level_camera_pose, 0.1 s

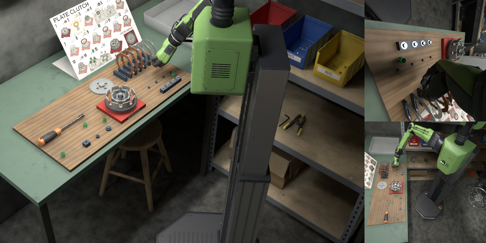R -61 1385 1864, -48 69 54, -36 40 -84, 14, tips 15 32 124, 23 61 125, 6 61 125, -10 41 66. Base. Camera 2317, 3 69 73, 100 -4 0
R485846716452569554464540416014t500500500i500500500m500500500r500500500 B500500500

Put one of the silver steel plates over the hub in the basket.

R486844724454575548454527415014
